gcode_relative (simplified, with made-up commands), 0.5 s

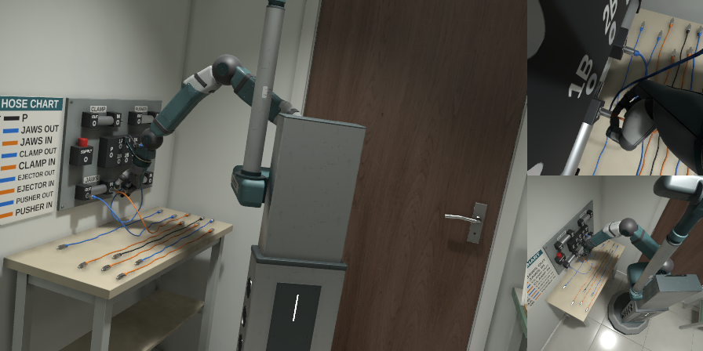R 312 571 138, -28 69 -67, 61 -42 -67, 0, tips 16 37 105, 18 57 108, 7 45 63. Base. Camera -1550 427 602, 97 -19 -18, -17 -97 15

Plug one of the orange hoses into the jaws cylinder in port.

G91 G1 X0.0 Y-0.2 Z-3.3
